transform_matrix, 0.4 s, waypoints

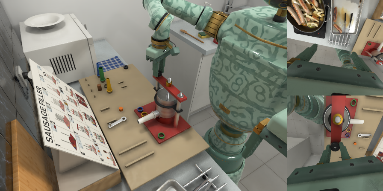R 375 -204 277, 0 0 -100, 95 32 0, 28. L 477 324 412, 0 0 -100, 0 -100 0, 110. Base. Camera 741 335 730, -35 -65 -67, -88 48 -1
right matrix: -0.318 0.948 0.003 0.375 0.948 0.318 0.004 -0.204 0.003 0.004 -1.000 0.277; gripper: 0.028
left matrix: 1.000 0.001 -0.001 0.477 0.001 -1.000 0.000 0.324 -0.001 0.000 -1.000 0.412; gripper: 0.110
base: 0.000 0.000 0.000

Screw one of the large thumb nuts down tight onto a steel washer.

right matrix: 0.527 0.850 0.001 0.375 0.850 -0.527 0.003 -0.204 0.003 -0.001 -1.000 0.276; gripper: 0.000
left matrix: 1.000 0.001 0.000 0.477 0.001 -1.000 0.000 0.324 0.000 0.000 -1.000 0.412
